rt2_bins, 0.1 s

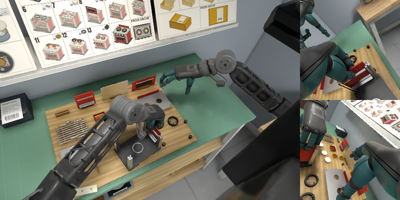R 477 -204 198, 16 20 -96, 63 73 26, 96, tips 15 -12 123, 23 106 124, 6 106 125, -10 40 66. L 395 -51 133, 0 -6 -100, -5 100 -6, 0, tips 15 -39 125, 24 -55 125, 6 -54 126, -10 -41 61. Base. Camera 113 222 798, 48 -39 -79, -55 -83 9

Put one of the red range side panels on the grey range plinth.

0 128 128 128 128 128 128 0 128 128 128 128 128 128 128 128 128 128 128 128 128 128 125 128 128 128 255 128 128 128 128 128 128 128 128 128 128 128 128 128 128 128
